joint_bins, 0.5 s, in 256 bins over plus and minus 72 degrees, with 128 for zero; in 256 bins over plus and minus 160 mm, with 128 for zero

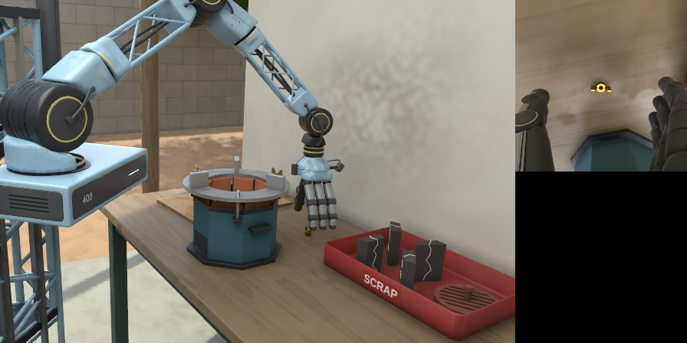R joints -67 55 -29 91 32 43 85, 558 532 70, 2 -3 -100, 50 -87 4, 152, tips 0 -90 177, 30 91 178, 0 90 178, -30 91 178. Torso joints 480. Base. Camera 679 -915 576, -19 95 -26, 98 21 5

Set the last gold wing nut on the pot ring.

129 129 129 128 129 127 128 223 128 139 128 128 117 128 128 117 128 128 117 128 128 128 128 128
